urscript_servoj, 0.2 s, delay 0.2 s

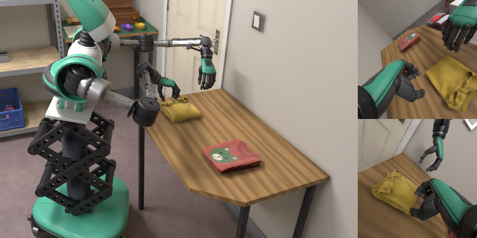R joints 81 20 -84 120 28 -85 71, 435 99 886, 17 4 -98, 89 41 17, 40, tips 15 19 125, 21 74 125, 4 75 126, -13 75 122, -28 76 109. L joints 86 34 -62 55 103 -88 -56, 608 196 911, -17 1 -99, -21 98 4, 40, tips 15 -19 124, 21 -74 125, 4 -74 125, -12 -75 122, -27 -77 109. Torso joints 201. Base. Camera 346 -1649 1799, 7 86 -51, 100 -5 5
servoj([1.4059, 0.3457, -1.4685, 2.0882, 0.4926, -1.4818, 1.2410]) # right
rq_move(149) # right
set_thumb([0.015, 0.019, 0.125]) # right
set_index([0.021, 0.074, 0.125]) # right
set_middle([0.004, 0.075, 0.126]) # right
set_ring([-0.013, 0.075, 0.122]) # right
set_little([-0.028, 0.076, 0.109]) # right
servoj([1.5022, 0.5992, -1.0890, 0.9601, 1.8025, -1.5393, -0.9788]) # left
rq_move(149) # left
set_thumb([0.015, -0.019, 0.124]) # left
set_index([0.021, -0.074, 0.125]) # left
set_middle([0.004, -0.074, 0.125]) # left
set_ring([-0.012, -0.075, 0.122]) # left
set_little([-0.027, -0.077, 0.109]) # left
set_torso([0.201])
set_base([0.000, 0.000, 0.0000])

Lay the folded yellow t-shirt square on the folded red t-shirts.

servoj([1.3460, 0.3123, -1.4575, 2.0394, 0.3934, -1.6195, 1.4579]) # right
set_thumb([0.015, 0.020, 0.125]) # right
set_ring([-0.013, 0.074, 0.122]) # right
servoj([1.5107, 0.5406, -1.1011, 0.8830, 1.7838, -1.5227, -0.9748]) # left
rq_move(148) # left
set_little([-0.027, -0.076, 0.109]) # left
set_base([0.000, 0.000, -0.0001])
